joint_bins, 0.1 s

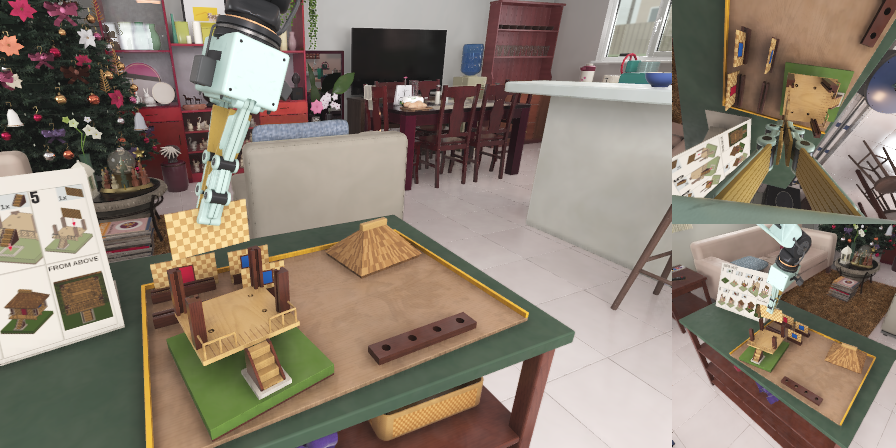R joints 64 38 87 23 60 -112, 494 -695 236, 29 20 -94, -58 82 -1, 3. Torso joints 13. Base. Camera 302 -157 435, 0 -92 -39, -100 0 -1

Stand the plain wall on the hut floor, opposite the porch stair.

128 128 128 128 127 128 0 128 128 128 128
